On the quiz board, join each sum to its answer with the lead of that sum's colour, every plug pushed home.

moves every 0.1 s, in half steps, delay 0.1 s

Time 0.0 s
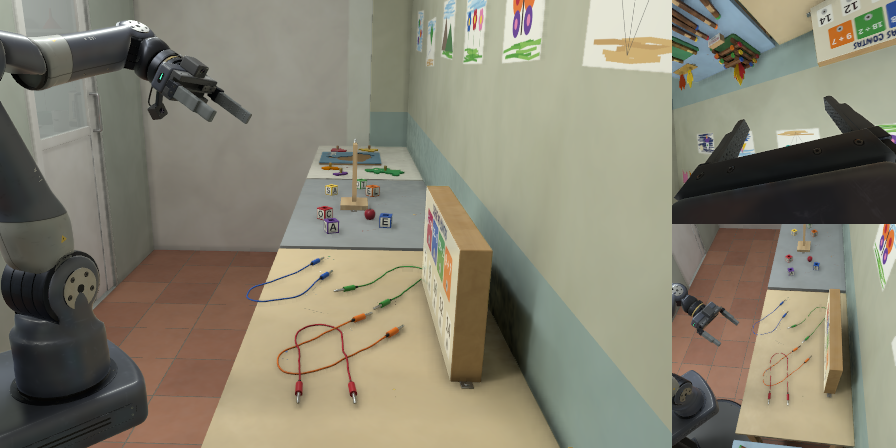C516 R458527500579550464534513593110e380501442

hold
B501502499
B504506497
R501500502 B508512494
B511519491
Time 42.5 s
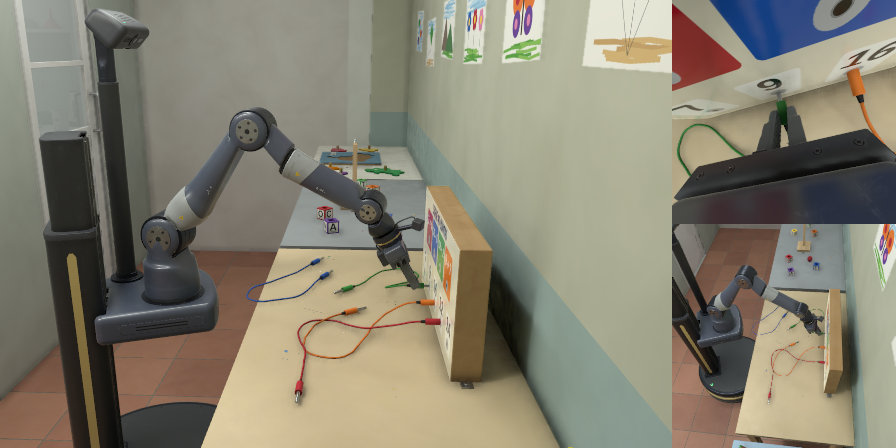C516 R554640586550586499497501400013e452545601

R528498498
R530500498498500496500
R528498498
R530498498
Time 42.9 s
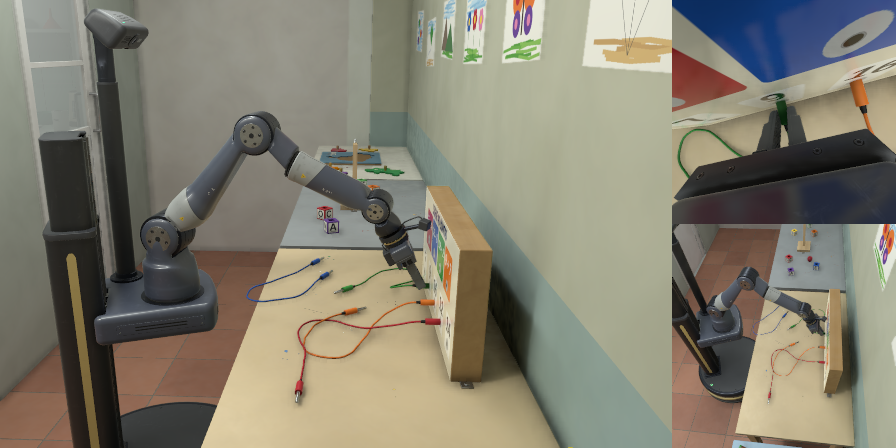C516 R557640586550587499497500400013e455547601

hold
R528498498
R519498498
R508498499
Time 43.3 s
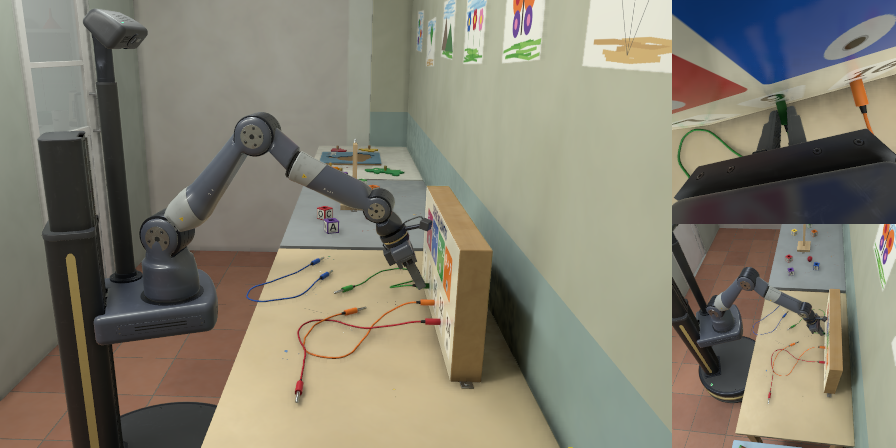C516 R557640586549587499497500400013e455548601

R502498499
R496498500
R496498500
hold
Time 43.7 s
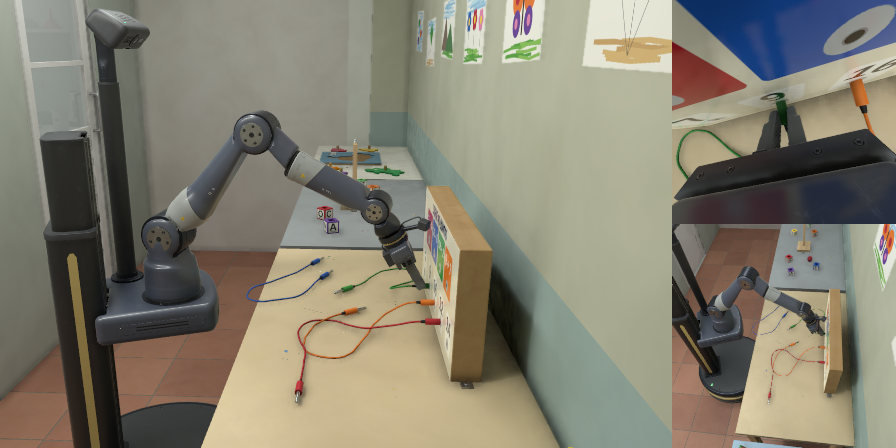C516 R557641586551586498497500400013e454546601

hold
hold
hold
R497498499500500500500
hold
hold
hold
R497498499
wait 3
R497498499500500500522
hold
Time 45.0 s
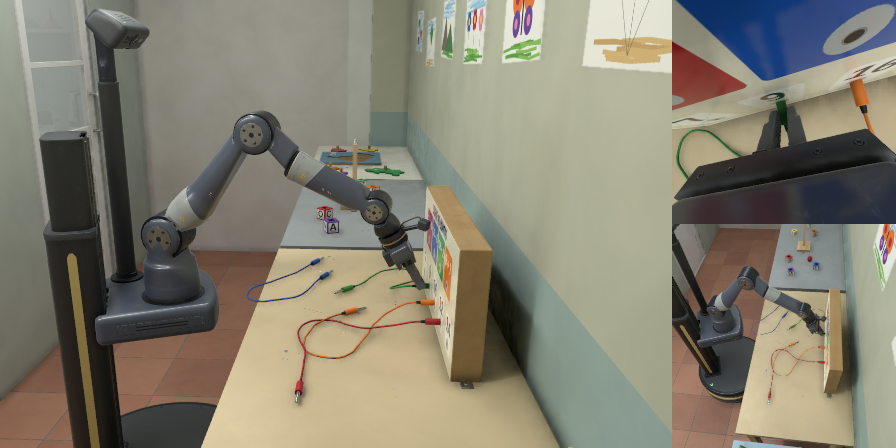C516 R557641586551586498497500400013e454547601

hold
hold
hold
hold
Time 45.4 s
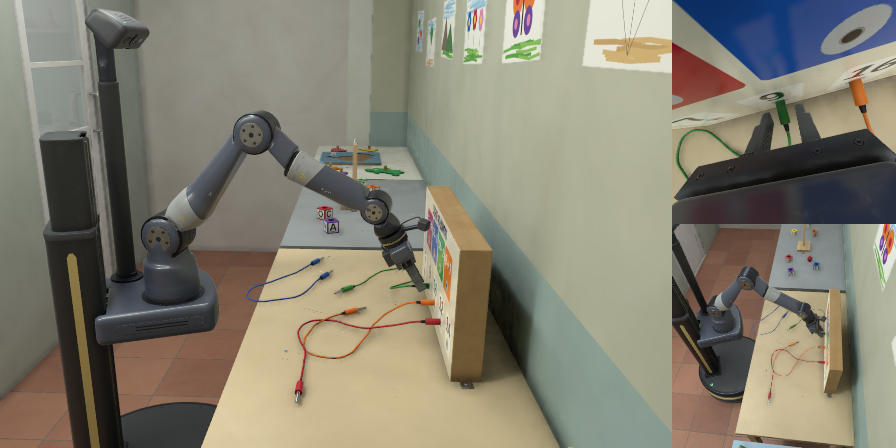C516 R557641586551586498497500400035e454546601

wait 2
R496496502
R489486500499498498500
R475474498501492497500
R449464490501484497500
R426462483501476497500
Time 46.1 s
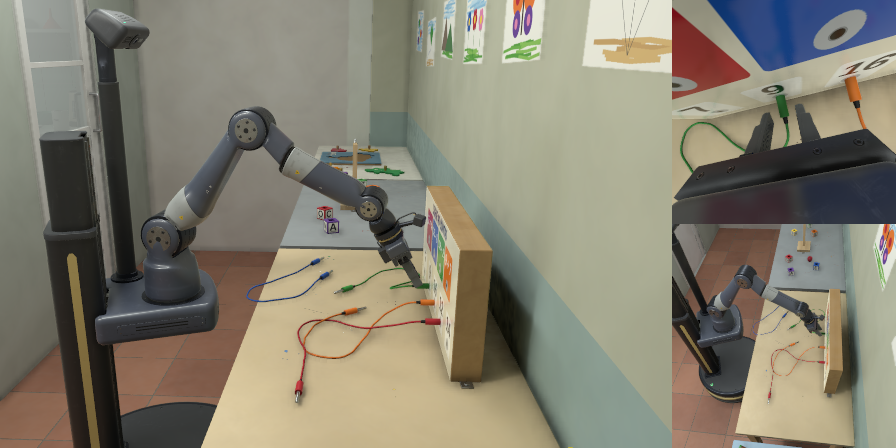C516 R553637586552586501501500400035e451544601

R411474472501472497500
R402492463501472497500
R402506459501474497500
R401514457499474498500
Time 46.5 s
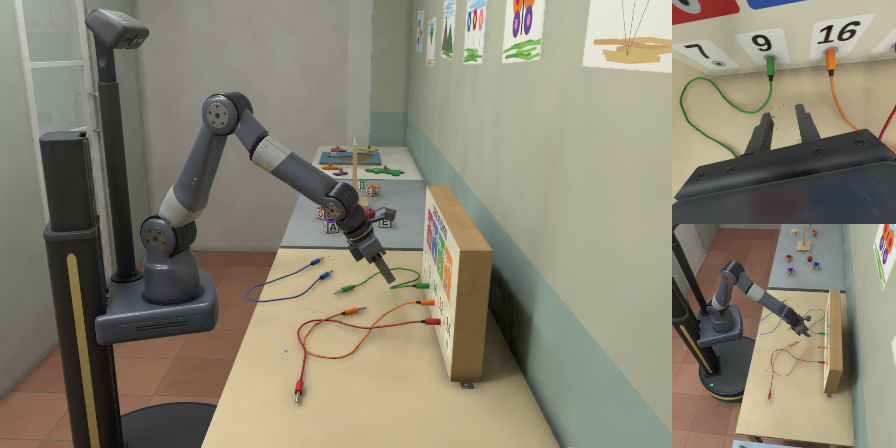C516 R533633579553584511521500402035e438535597

R404524458499472498500
R412530461501470497500
R434536471501470497500
R458538484501474497500
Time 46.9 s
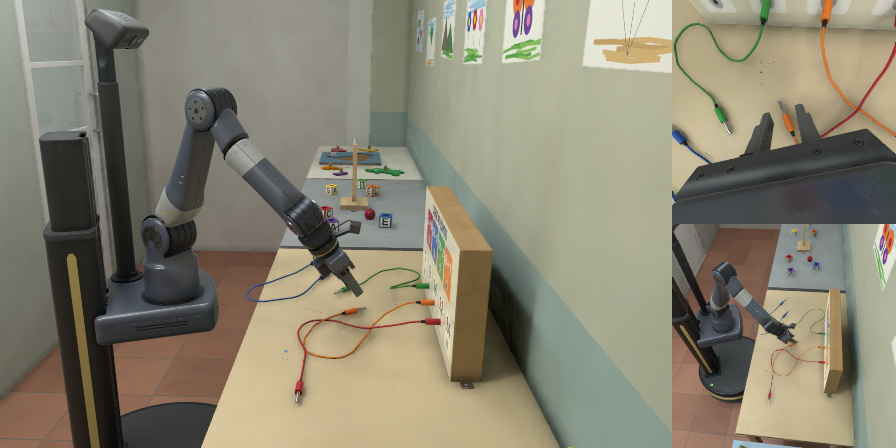C516 R513638570551583523540500408035e429532591

R480530494500482500500
R494518501500490500500
hold
hold
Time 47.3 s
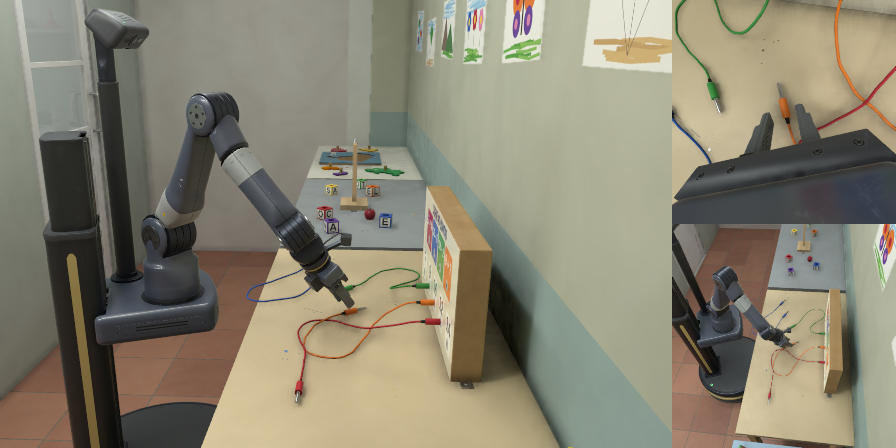C516 R509644569549582529551500414035e431534586

R500500500
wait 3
R503506503
R506516504
R509526505498502501500
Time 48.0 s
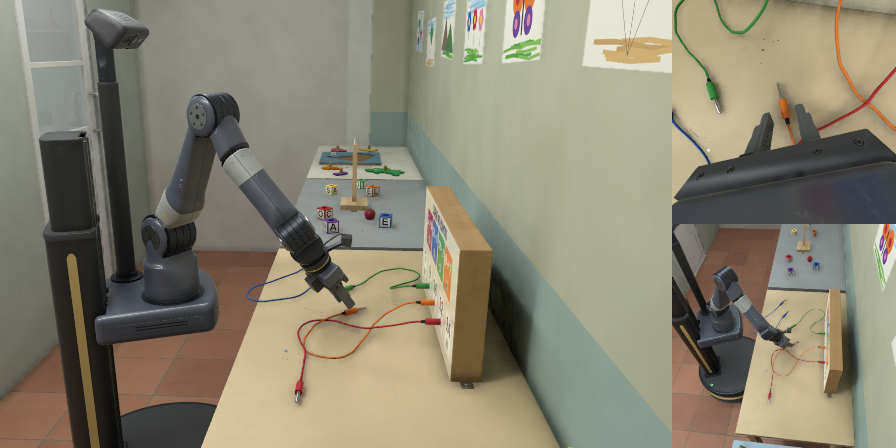C516 R510645569549582529551500414035e432535586

R510528507
R507522506
R503512503
R501504502
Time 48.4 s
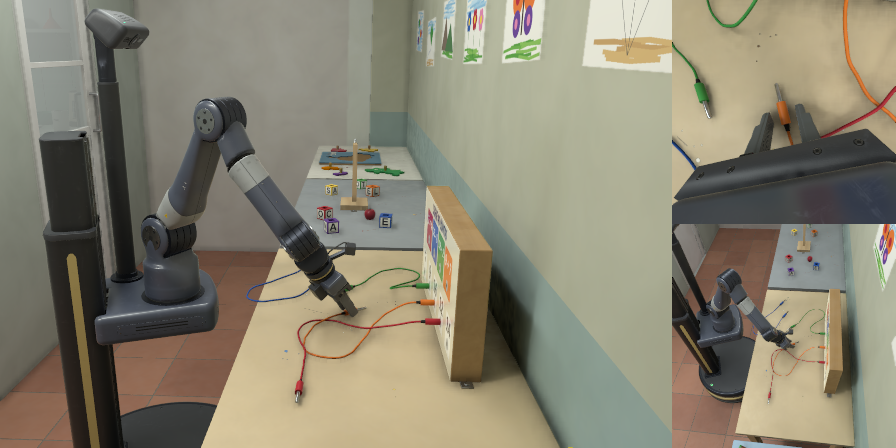C516 R512650570548583528550500413035e436537585

hold
R500500500
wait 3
R498500501500500500466
hold
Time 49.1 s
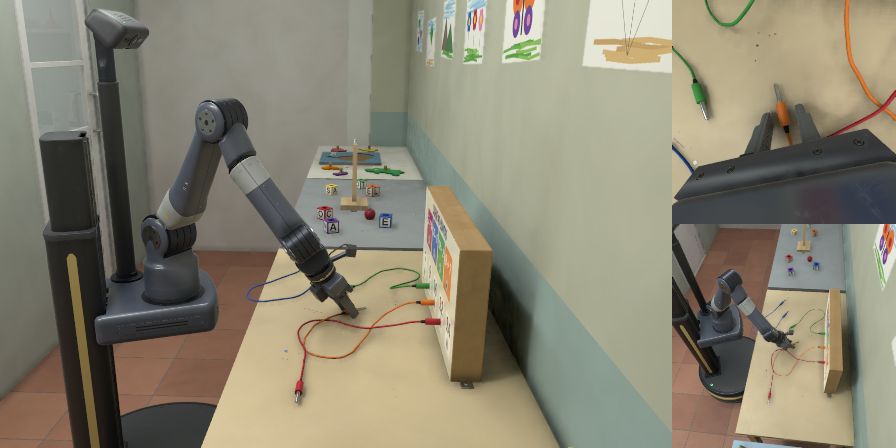C516 R512651570548583528550500413035e436538584

hold
hold
hold
hold
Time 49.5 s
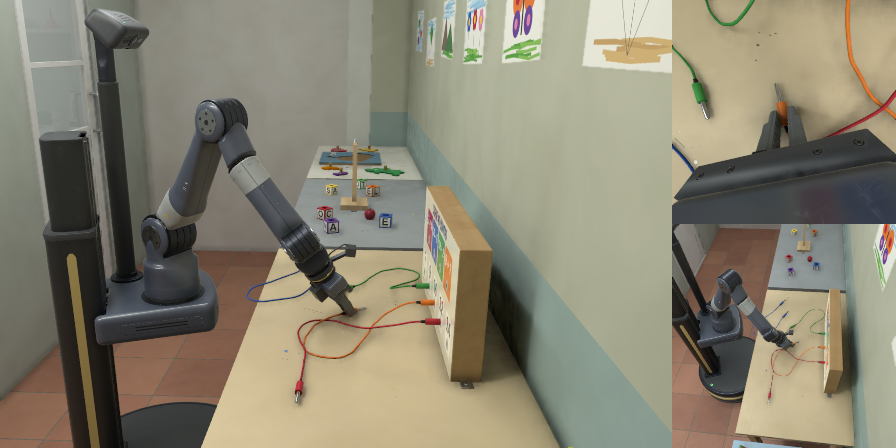C516 R512651570548583528550500413012e436538584

hold
hold
R500486500500502500500
R503468497500504500500
R507442486500510500500
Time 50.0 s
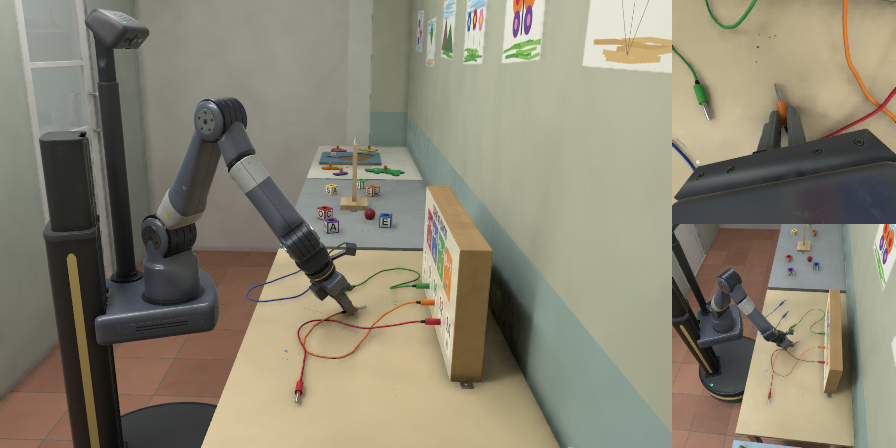C516 R512649570549583527549500413012e436537585

R512422473500518500500
R521414455500522500500
R531420438500522500500
R538430424500522500500
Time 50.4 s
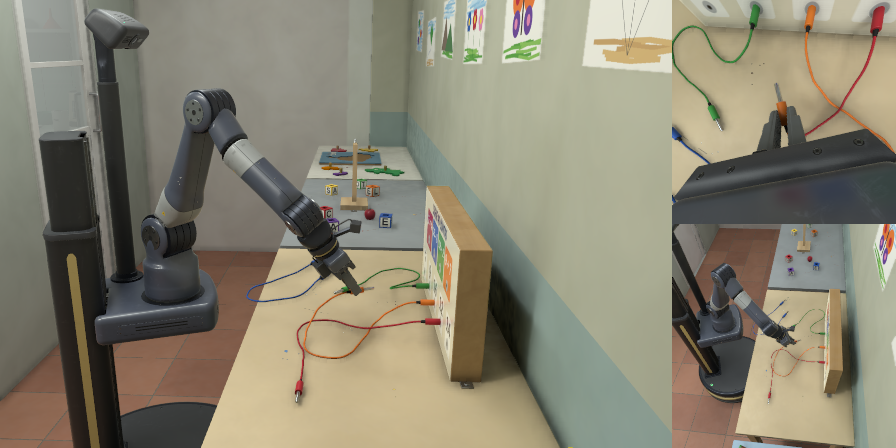C516 R516633562552583521537500407012e429533588

R542438417500522500500
R546446413499522498500
R549454410499522498500
R554460410500524500500
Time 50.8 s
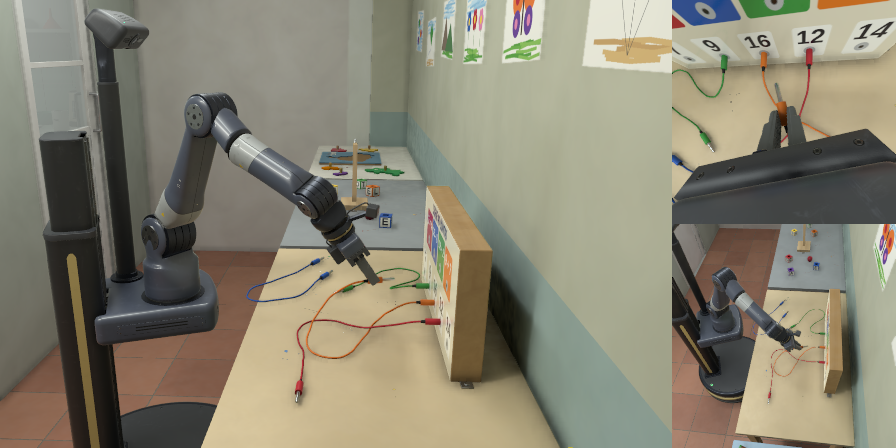C516 R526620544555583512521500402012e430535585

R558466414500526500500
R562478428499526498500
R558488449499524498500
R543496474497518499500
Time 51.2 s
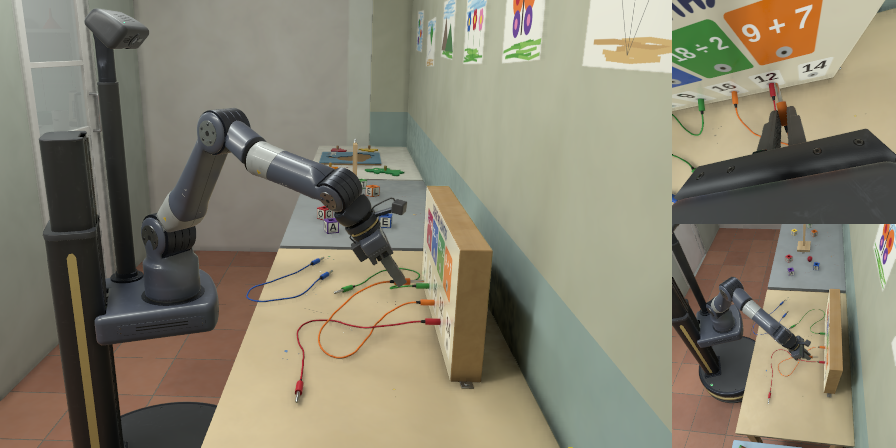C516 R538614526556583502502501400012e439543577

R525500491497510499500
hold
hold
R498498501
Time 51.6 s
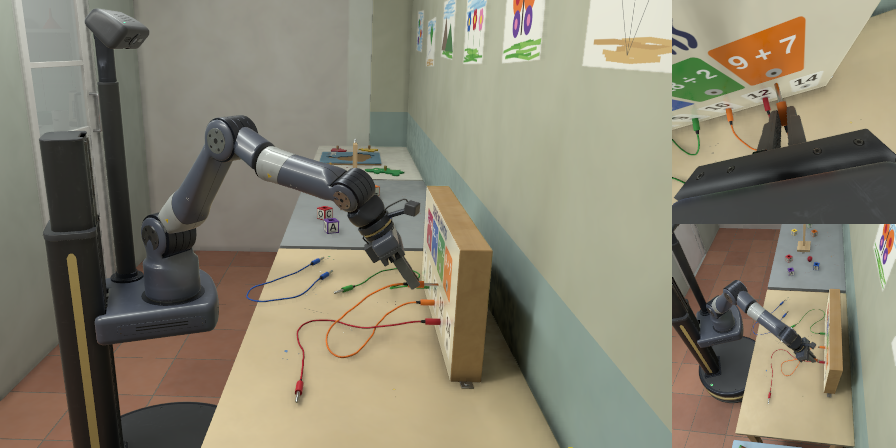C516 R543614524556583498496500400012e443546575

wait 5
R499500503
hold
hold
hold
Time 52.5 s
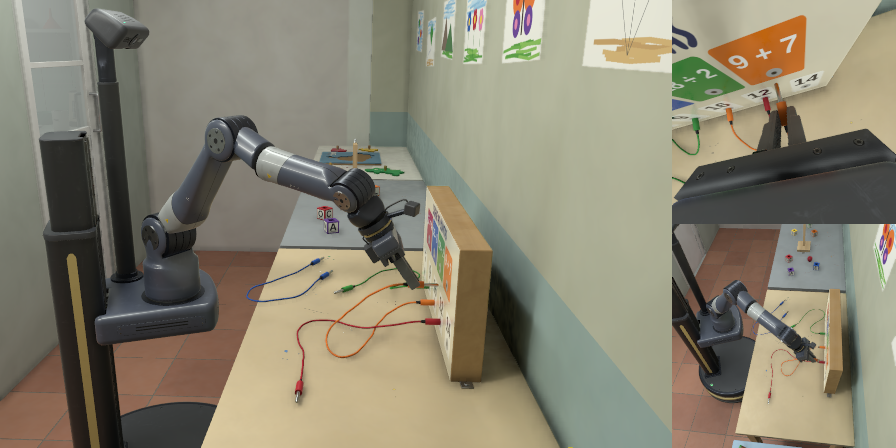C516 R543614524556583498496500400012e443547575

R507498501
R518498501
R520500500
R515498500
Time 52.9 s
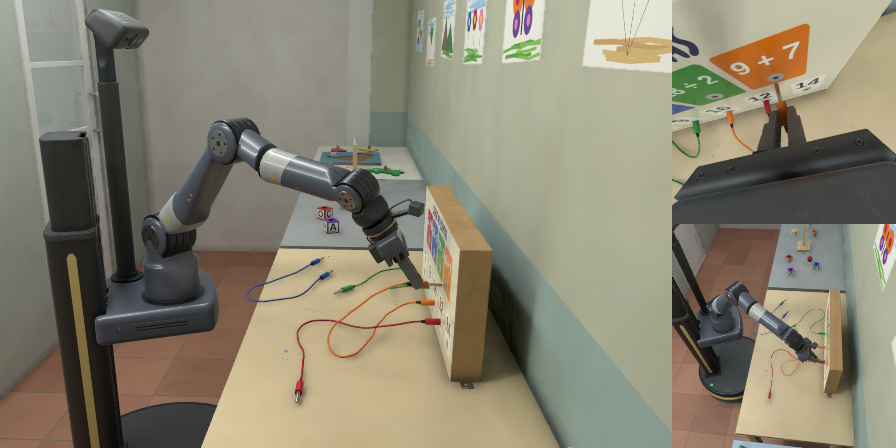C516 R546614524556583498496500400012e445548575

R513498501
R512498501
R507498501
hold
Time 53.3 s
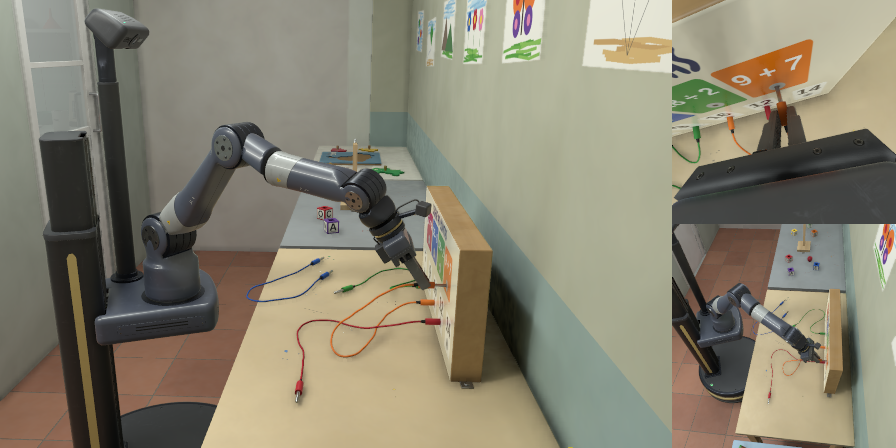C516 R549614524556583497496500400012e447550574

hold
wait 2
R510498502
R522498501
R527498501
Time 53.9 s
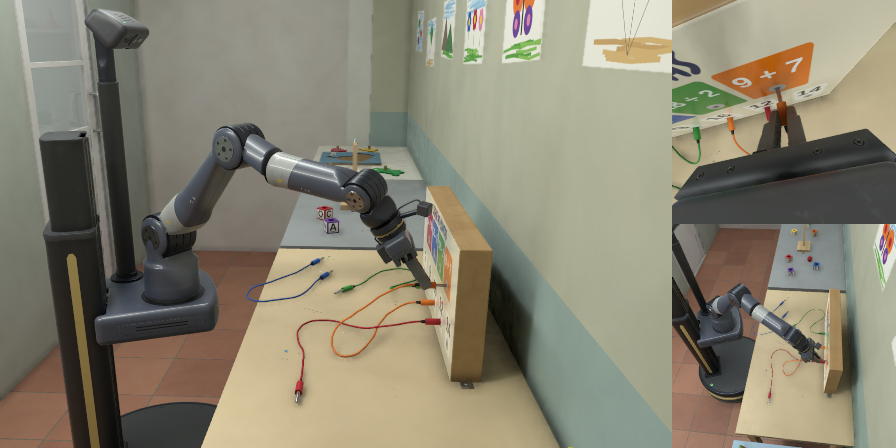C516 R550614524556583498496500400012e448551574

R527498501
R529498502501500497500
R529498502
R527498501
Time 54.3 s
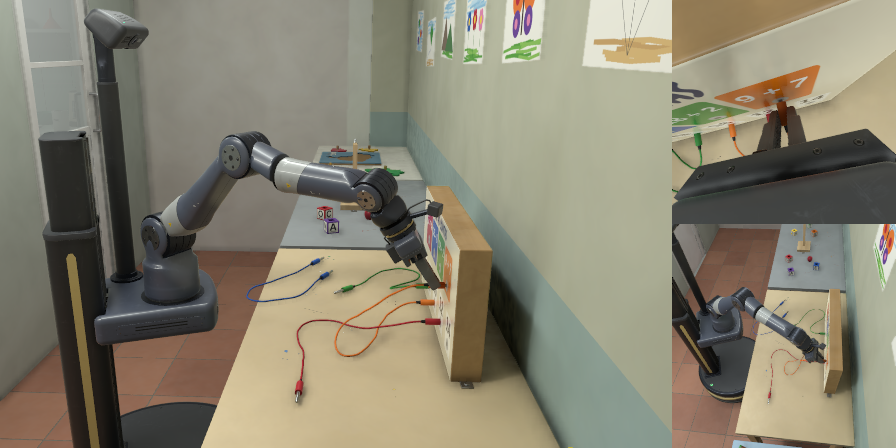C516 R554614524555583498496500400012e452556572

R529498500
hold
hold
R518498501
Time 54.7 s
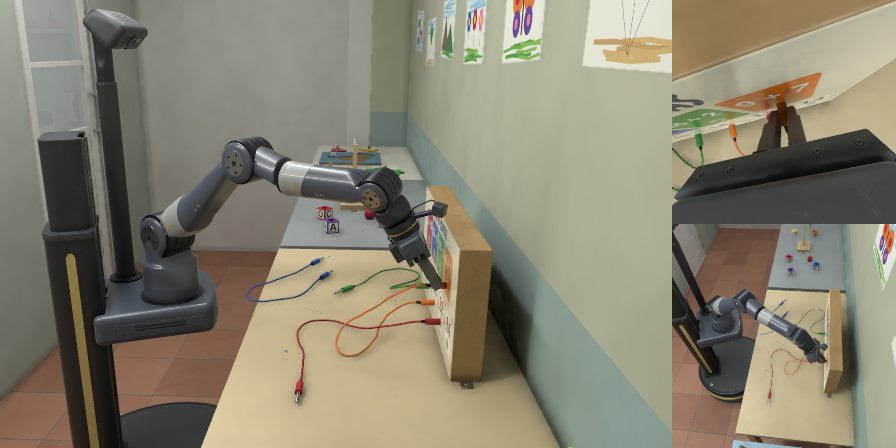C516 R555614524553585499496501400012e454558572

R507498501
R501498502
R495498502
hold
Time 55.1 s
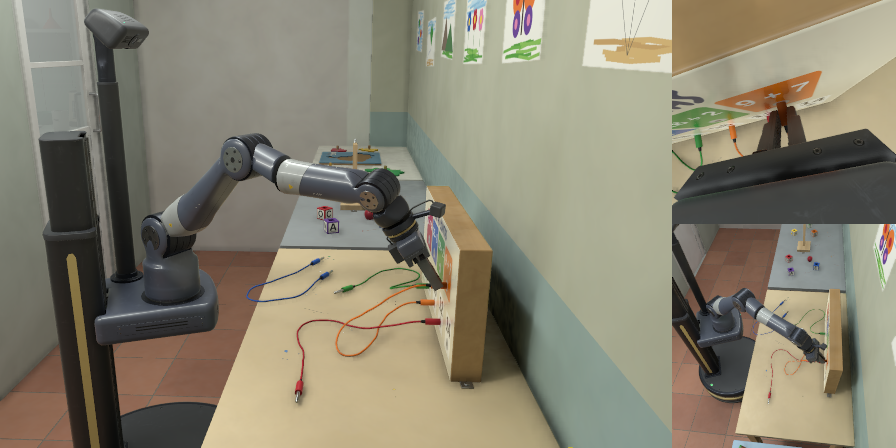C516 R555614524555583498496500400012e452556572

hold
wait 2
R495496502
hold
hold
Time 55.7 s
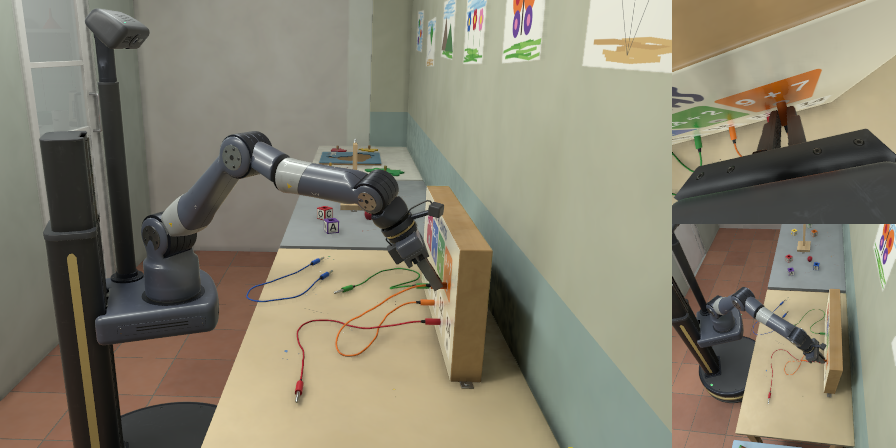C516 R555614524556583498496500400012e452555573

R496498502500500500500
hold
hold
hold
R498498501
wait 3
R498498501500500500522
hold
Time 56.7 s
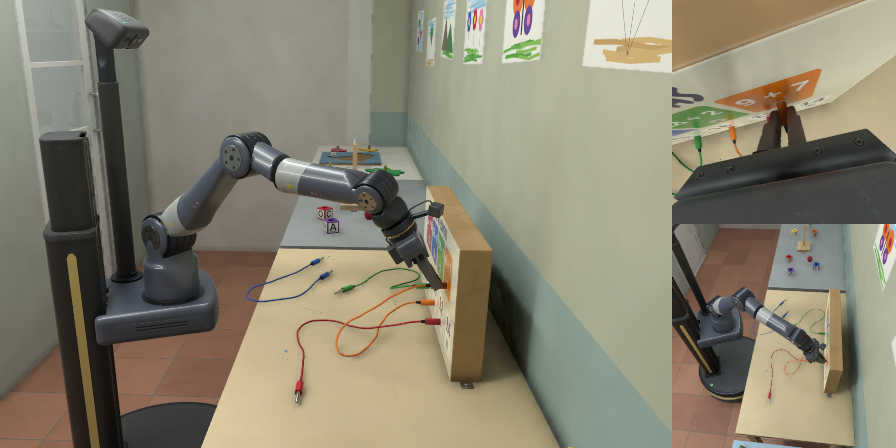C516 R555614524556583498496500400014e452555573

hold
hold
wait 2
R496496502
R492492501500504500500
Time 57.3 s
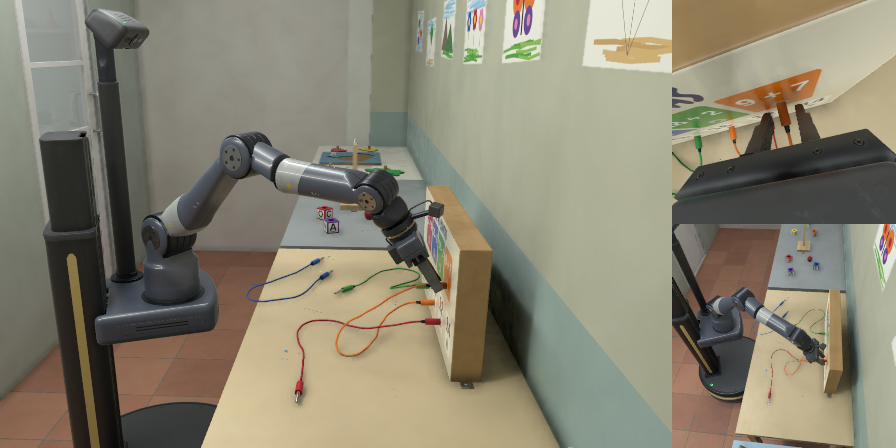C516 R555614524556583498496500400034e452555573

R486486502500510500500
R483482506500520500500
R482478508500528500500
R479480512500534500500
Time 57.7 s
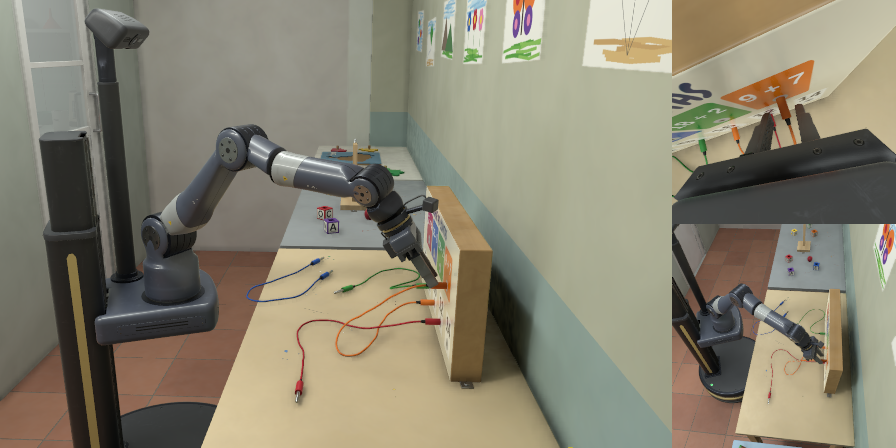C516 R552612524556583492485501401034e449552575

R477484517500536500500
R477488526498536501500
R476492530498538501500
R476496535500538500500
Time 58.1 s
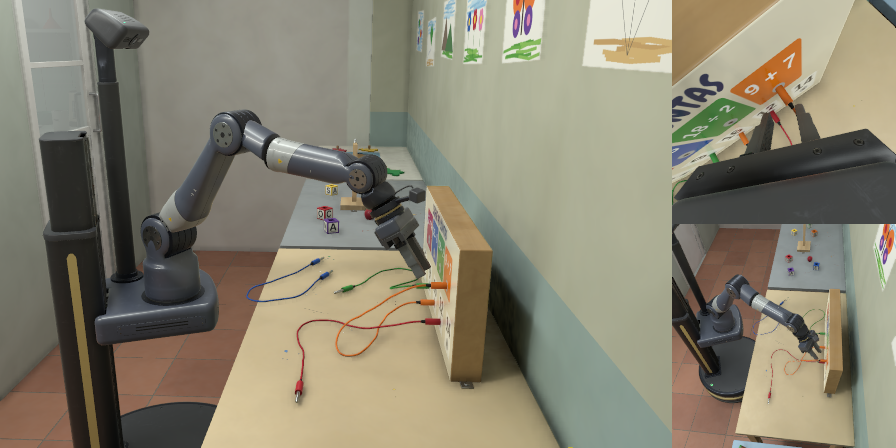C516 R548609529551583477459500409034e445544582

R475498542500536500500
R475502546500536500500
R475504551500538500500
R474508554500538500500
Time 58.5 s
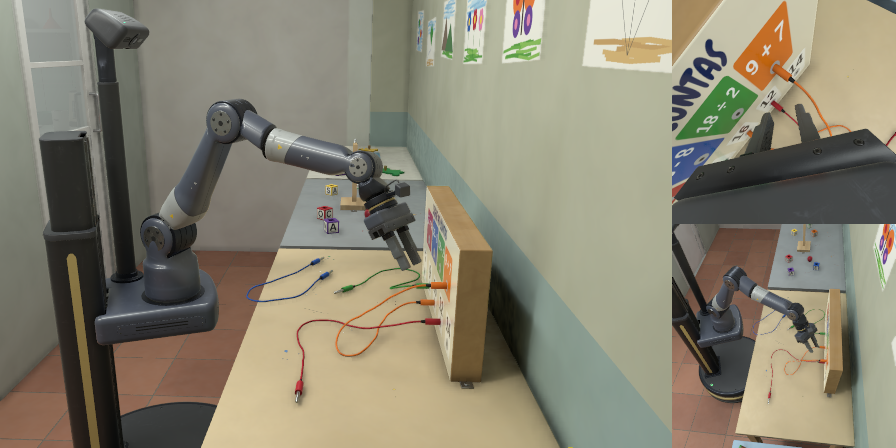C516 R543609538543583464435500424034e441539591

R474510558500538500500
R473514561500538500500
R472514563500538500500
R471518566502536499500
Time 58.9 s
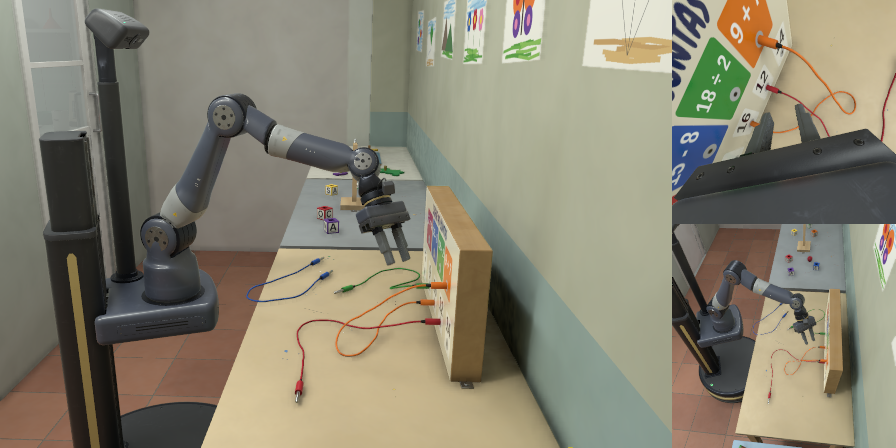C516 R537612551531583453416500445034e440536599

R473518567502536499500
R472520570500538500500
R472522570500538500500
R471524568500536500500
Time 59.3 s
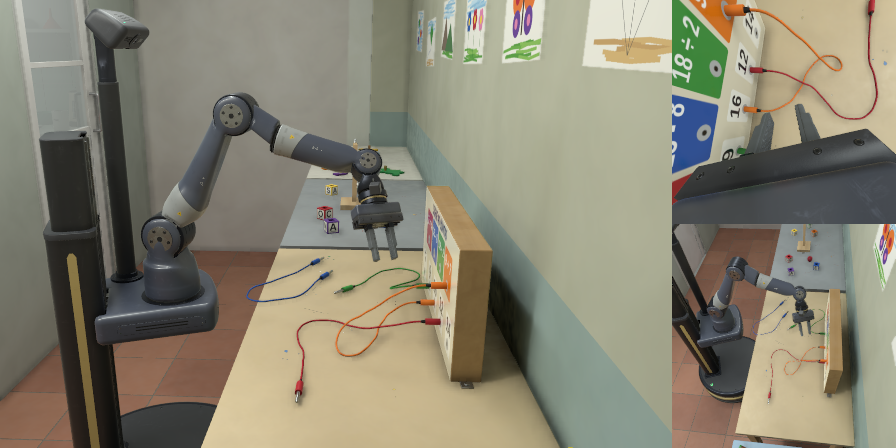C516 R531616567517583446404500471034e442536606

R473526567502536499500
R474526569502538499500
R474526564501538502500
R476528564501536502500
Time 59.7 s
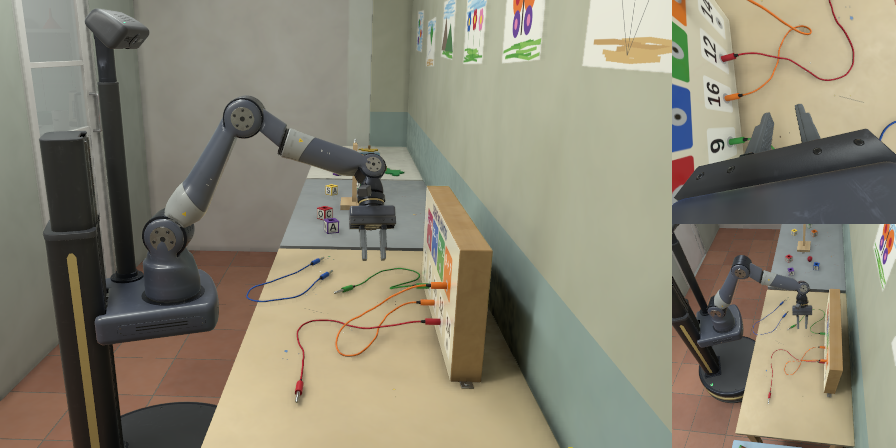C516 R525622582501583444400500499034e445539612

R477528561502536499500
R476528555502536499500
R477530552500536500500
R478532549500536500500
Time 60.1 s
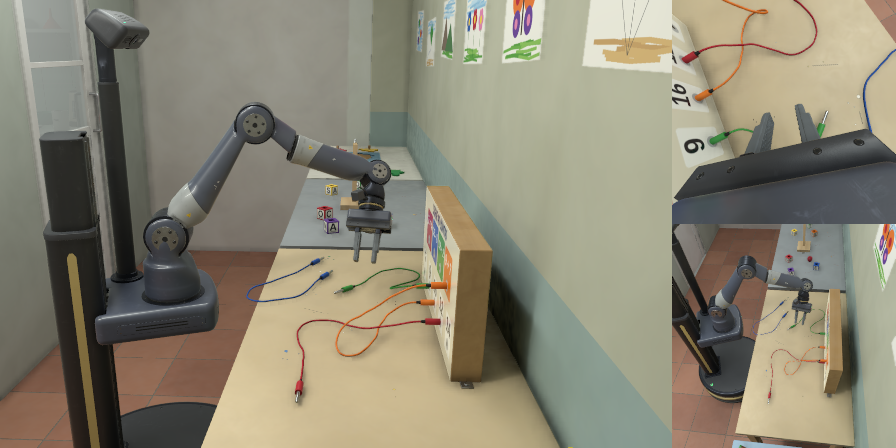C516 R520628595486583446404500526034e451543618

R480530544500538500500
R482530537500538500500
R482532532502536499500
R483532525502536499500
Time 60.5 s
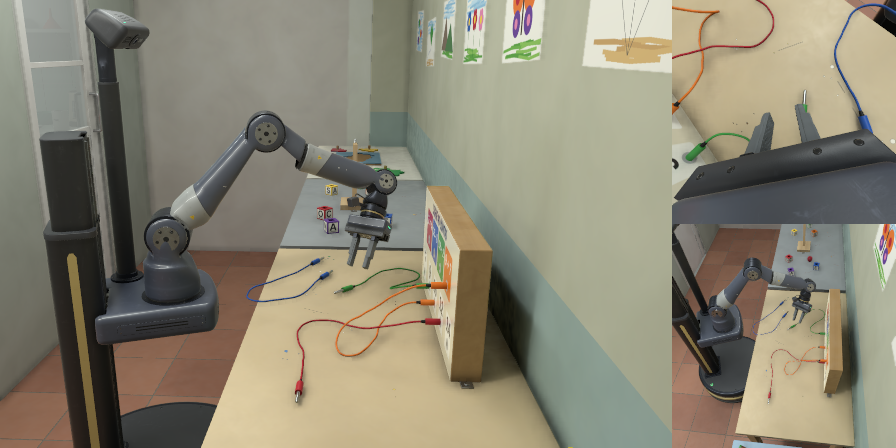C516 R516636605471583452415500553034e457549621

R487530519500536500500
R489528514500532500500
R491524509502524499500
R495518502502516499500
